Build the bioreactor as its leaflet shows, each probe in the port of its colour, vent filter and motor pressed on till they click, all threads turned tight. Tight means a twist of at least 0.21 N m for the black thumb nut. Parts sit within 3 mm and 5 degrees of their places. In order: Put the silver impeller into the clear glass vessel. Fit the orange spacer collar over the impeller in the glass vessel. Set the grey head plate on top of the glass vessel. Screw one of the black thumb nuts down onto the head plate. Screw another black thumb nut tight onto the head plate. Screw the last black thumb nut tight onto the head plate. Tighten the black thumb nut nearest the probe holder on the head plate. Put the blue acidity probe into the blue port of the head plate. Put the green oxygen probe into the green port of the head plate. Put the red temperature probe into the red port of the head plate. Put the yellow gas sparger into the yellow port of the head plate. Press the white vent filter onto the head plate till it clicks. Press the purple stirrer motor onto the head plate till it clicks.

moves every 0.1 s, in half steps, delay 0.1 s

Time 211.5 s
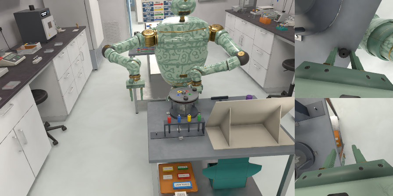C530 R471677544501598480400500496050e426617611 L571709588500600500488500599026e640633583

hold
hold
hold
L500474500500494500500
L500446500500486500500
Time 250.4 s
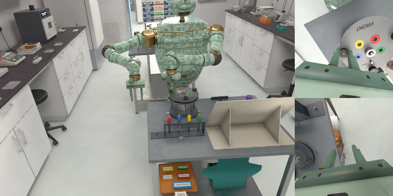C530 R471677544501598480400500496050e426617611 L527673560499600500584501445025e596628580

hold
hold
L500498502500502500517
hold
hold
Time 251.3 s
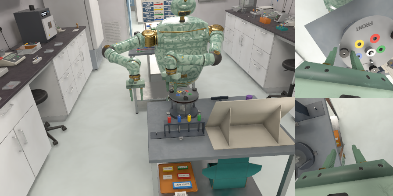C530 R471677544501598480400500496050e426617611 L527672560499600500583501445042e596628580

L508460490500450500500
L515476483500430500500
L517488477500422500500
L517494477500422500500
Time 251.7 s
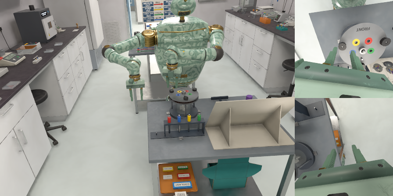C530 R471677544501598480400500496050e426617611 L529664558499600500597501475042e598619577

L517494477498424500500
L517496479498424500500
L517496481500422500500
L515496481500422500500
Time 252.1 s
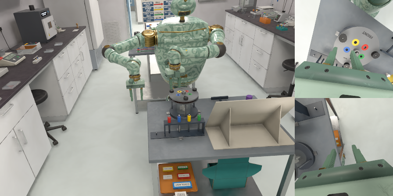C530 R471677544501598480400500496050e426617611 L532663553500600499594500534042e601614576

L515498481500422500500
L515496481498424500500
L515496481498424502500
L515496481500422502500
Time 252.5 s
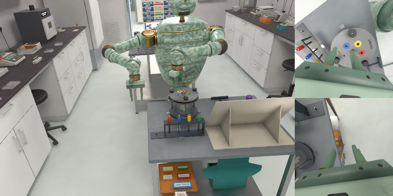C530 R471677544501598480400500496050e426617611 L536662548501600499558500581042e602609576

L515496481500422500500
L515496481500424500500
L515498483500424500500
L517496481498422500500
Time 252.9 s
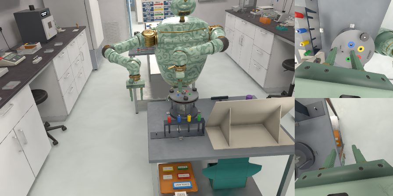C530 R471677544501598480400500496050e426617611 L539662544500600500502500600042e603605576

L517496479498422502500
L517496479500424502500
L517496479500424500500
L517500479498424500500
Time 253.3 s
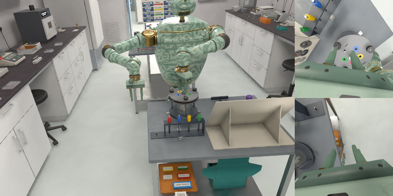C530 R471677544501598480400500496050e426617611 L543662539500600500445500584042e604601576

L515512481498426500500
L513522484500442500500
L506528492500466502500
L502524500500486502500
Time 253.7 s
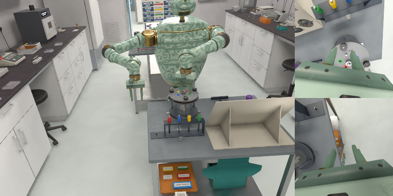C530 R471677544501598480400500496050e426617611 L546664535501600500410501544042e604600576

L500512502500496500500
hold
hold
hold
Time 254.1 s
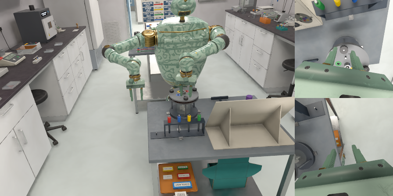C530 R471677544501598480400500496050e426617611 L546668535500600500407500538042e604602576

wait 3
L500498500
hold
hold
L502512502
L502526502
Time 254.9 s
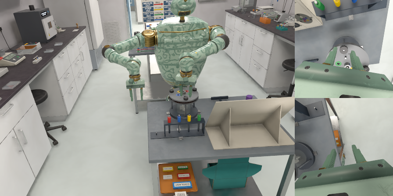C530 R471677544501598480400500496050e426617611 L546668534500600500408500538042e604602576

L500528502
L500522502
L500510502
hold
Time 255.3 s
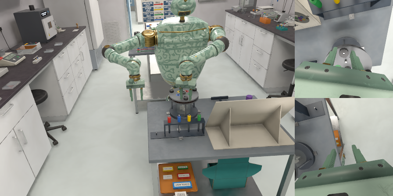C530 R471677544501598480400500496050e426617611 L546673535500600500408500538042e604605576

hold
L500500500500500500460
L500500500500500500460
L500500502500500500464
hold
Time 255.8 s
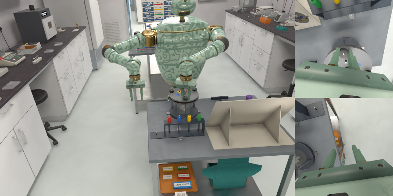C530 R471677544501598480400500496050e426617611 L546673535500600500408500538025e603606576

L500498502500512500500
L500498502500534500500
L500500502500548500500
L502500502500550500500
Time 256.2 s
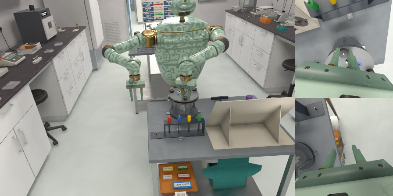C530 R471677544501598480400500496050e426617611 L546673535500600500413500549025e604606575

L502500502500552500500e500504498
L502500502500552500500
L502500502500552500500
L500498500500496500500
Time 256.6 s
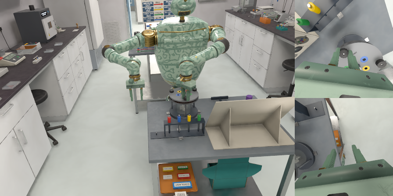C530 R471677544501598480400500496050e426617611 L546673535500600500438500579025e604608575

hold
hold
hold
hold
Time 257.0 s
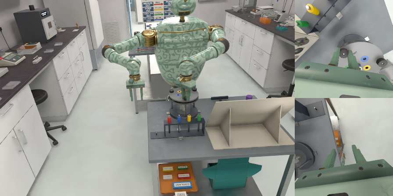C530 R471677544501598480400500496050e426617611 L546673535500600500437500578025e604608575

L502498502500510500500
L502500502500520500500
L502500502500526500500
L502500502500526500500
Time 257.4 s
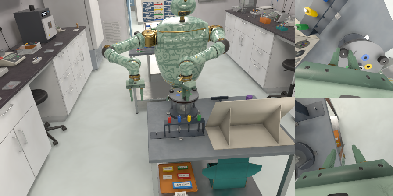C530 R471677544501598480400500496050e426617611 L546673535500600500445500583025e605608575

L502500500500518500500
hold
hold
R521496485498500500488 L502500500500502500517
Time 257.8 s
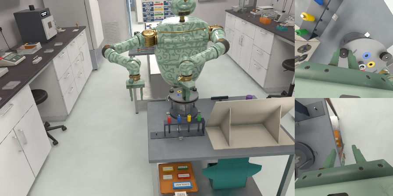C530 R471677544501598480400500496050e426617611 L546673535499600500453500588025e605609575

R543492468496500500500 L502496500
R564488451494500500500 L502476500
R578486441492500500500 L506456502500500500508
R583484437490498500500 L532460509498488502500
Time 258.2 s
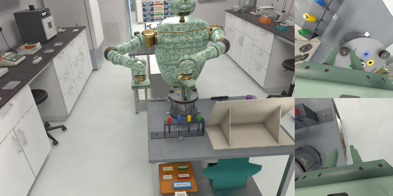C530 R482675535501597477400500496038e431619603 L546670534499600500453500588050e605608575

R585484435488498500500 L563478517498476504500
R587484435488498500500 L585496519498466506500e602476502
R587484433488500500500 L595510522496460506500
R585484433486500499500 L597516522496458506500
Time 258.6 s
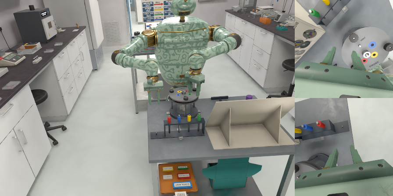C530 R501672521502595469400500495038e445621589 L560666538497600497436500577050e621602575

R585484435486498499500 L597518522496456506500
R587482435488498500500 L599518522496454504500
R585484435488500500500 L599516522494452504500
R579492439488500500500 L597516522494452504500
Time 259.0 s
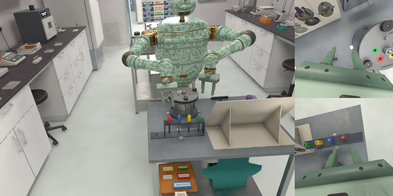C530 R520668506502592462400500494038e463621577 L582670543495599491414500551050e644601580

R568502447490498498500 L597516522494454502500
R541518468 L599516522492456502500
R514530491 L595518522492458502500
R500522500 L583530519494464500500
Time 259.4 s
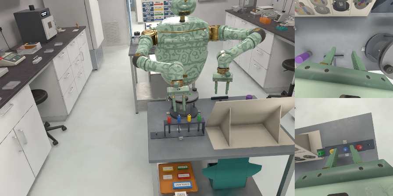C530 R532671497503590457400500493038e479622572 L604674547497599483402500518050e663601591

R498506500498500500500 L567544517496470500500
L542548510498478500500
L518538505498486500500
L504522502
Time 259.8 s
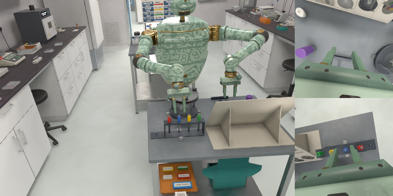C530 R532673497503590457400500493038e480624573 L616683550500598481400499497050e672605599

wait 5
L498498500
hold
hold
hold
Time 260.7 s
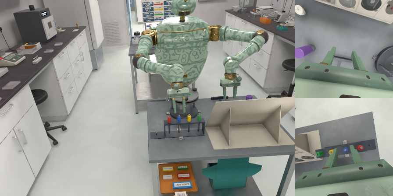C530 R532673497503590457400500493038e480624573 L616685550501598480400500496050e672607599

R498514500
R496530500
R496536500
R500534502
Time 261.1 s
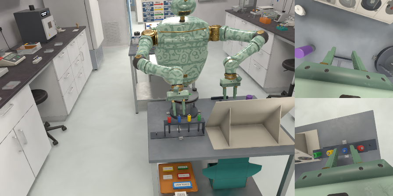C530 R531677497503590457400500493038e480625573 L616685550501598480400500496050e672607599

R500534502
R500528502
R500516502
hold
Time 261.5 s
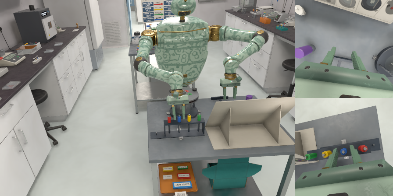C530 R531684497503590457400500493038e481629574 L616685550501598480400500496050e672607599

hold
R500498500500500500462
hold
hold
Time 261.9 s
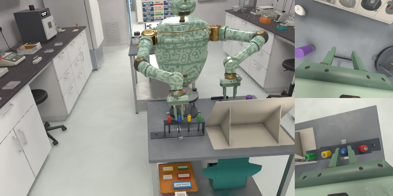C530 R531684497503590457400500493017e481629574 L616685550501598480400500496050e672607599

hold
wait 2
R500474502
R500448502e490470494
R500424502e490458492
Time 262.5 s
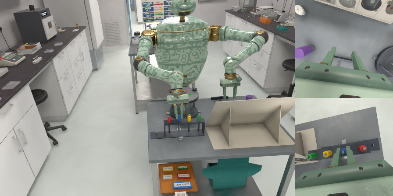C530 R531681497503590456400500493016e481629574 L616685550501598480400500496050e672607599

R500408502e492454492
R500400504500494500500e490452494
R501406514500484500500e482456497
R506428546500464500500
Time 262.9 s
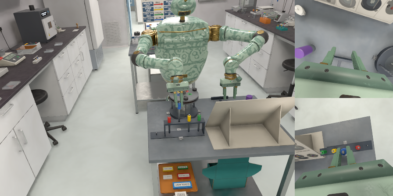C530 R531661497504590456401500490016e478619572 L616685550500598480400500496050e672607599

R511456579500444500500
R512470593500434500500
R512476593502430500500
R512478591502428500500
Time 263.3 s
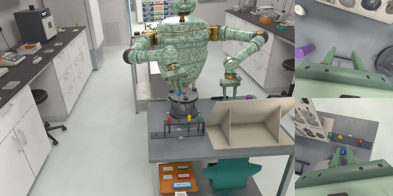C530 R534651514522590461414499450016e465616576 L616685550500598480400500496050e672607599

R512480589502428500500
R510478590502428500500
R510478594502428500500
R508480596500432500500
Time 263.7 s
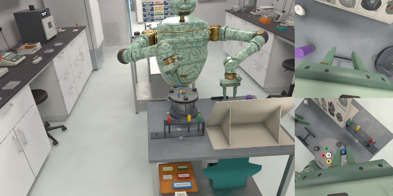C530 R536646534538590479452499412016e456617580 L616685550500598480400500496050e672607599

R508486588500442500500
R506506560502462500500
R503526528502478500500
R502532510
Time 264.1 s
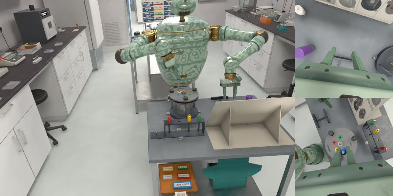C530 R537645549543590494487499401016e452617583 L616685550500598480400500496050e672606599

R500526504
R500514502
R500504500
hold
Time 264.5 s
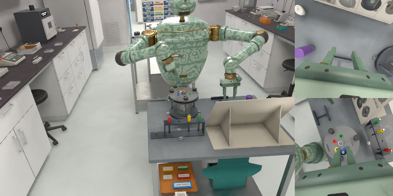C530 R537650550543590495489499401016e452621584 L616685550501598480400500496050e672606599

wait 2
R500500502
R500504504502500500500
R500508504
R498508502
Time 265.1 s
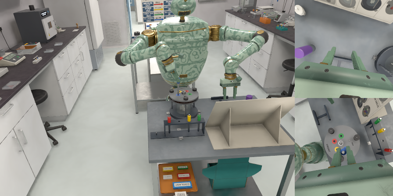C530 R537651550543590496489500401016e452621584 L616685550501598480400500496050e672606599

R498506502
R500506500
R500508500
R500508500
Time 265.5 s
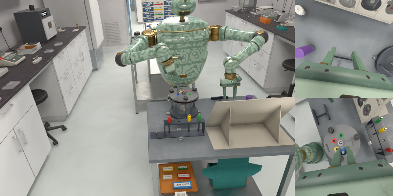C530 R537653550543590496489501401016e452622584 L616685550501598480400500496050e672606599

R500504502
hold
hold
hold
R500518500
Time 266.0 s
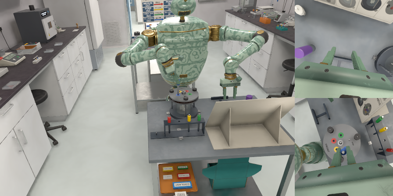C530 R537654550543590496489500401016e451623584 L616685550501598480400500496050e672606599

R500538500
R500550502
R500556502
R500552502
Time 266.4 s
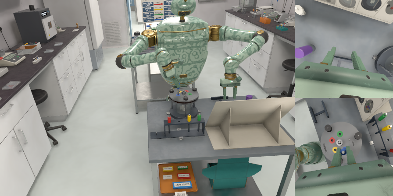C530 R537661550543590496489501401016e451627585 L616685550501598480400500496050e672606599

R500540500
R500528500
R500518502
hold
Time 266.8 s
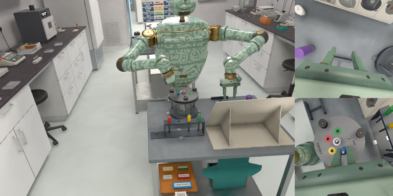C530 R537671550543590496489501401016e452633587 L616685550501598480400500496050e672606599

hold
R500500500500500500518
hold
hold
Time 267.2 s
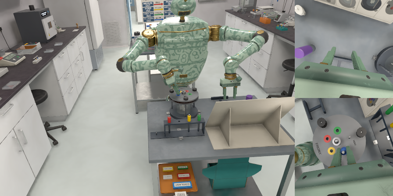C530 R537672550543590496489500401028e451633588 L616685550501598480400500496050e672606599

R500498502
R500494502
R500476502
R500454498500500500504
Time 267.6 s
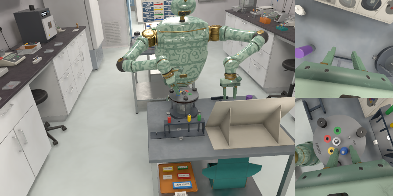C530 R537671550543590496489500401034e451633588 L616685550501598480400500496050e672606599

R507436484500504498500
R515432469500508496500
R526462443498512496500
R535496419498516494500
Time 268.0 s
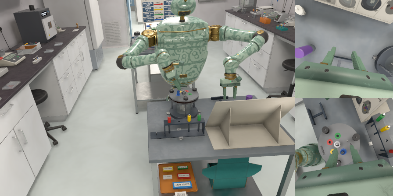C530 R539659546544589494486501401038e453626584 L616685550501598480400500496050e672606599

R540514410498518492500
R542518410496518492500
R542518410496520492500
R540518410496520492500
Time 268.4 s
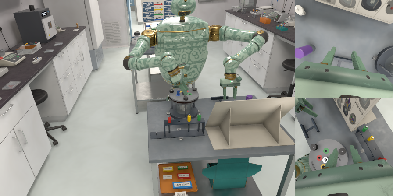C530 R547660527548587488474501403038e466628578 L616685550501598480400500496050e672606599

R540520408494518492500
R540520410494518494500
R535524419494516494500
R529532435496514496500
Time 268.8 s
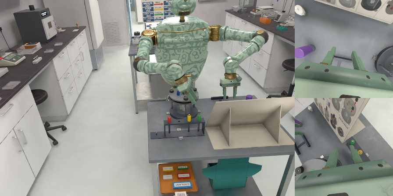C530 R556664507550584480461501408038e483629573 L616685550501598480400500496050e672606599

R516536463
R505534486496504500500
R498522498
hold
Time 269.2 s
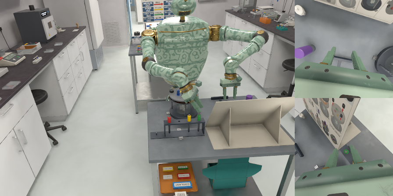C530 R560672498551583475456501410038e493630573 L616685550501598480400500496050e672606599

hold
hold
R500516500
R498532498
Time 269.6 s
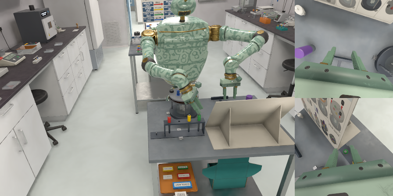C530 R560673498550583475455500411038e493630573 L616685550501598480400500496050e672606599

R500536498
R500536500
R500534502
R500530500
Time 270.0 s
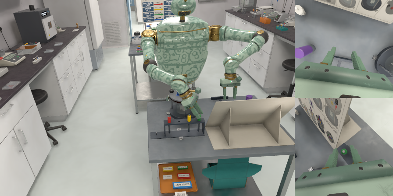C530 R560682498550583475455500411038e495633574 L616685550501598480400500496050e672606599

R500518502
hold
hold
R500498500
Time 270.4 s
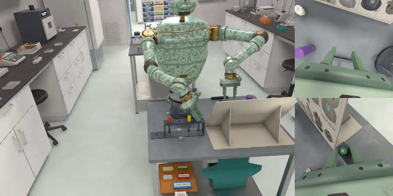C530 R560685498550583475455500411038e496635575 L616685550501598480400500496050e672606599

R500498500500500498462
hold
hold
hold
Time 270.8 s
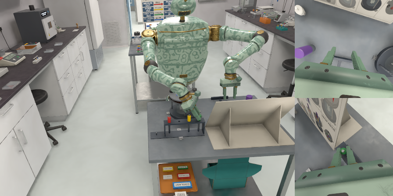C530 R560685498551582475455500411016e496635575 L616685550501598480400500496050e672606599

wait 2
R500476500
R500450500
R498426502
R498410502
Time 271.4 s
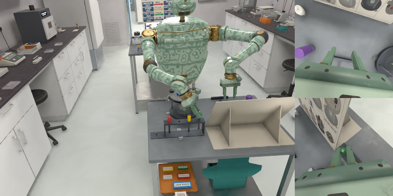C530 R560680498551582475455500411016e495633574 L616685550501598480400500496050e672606599

R500402504
R500404512500502500500
R496428542500508500500
R493454574500510500500e426496507
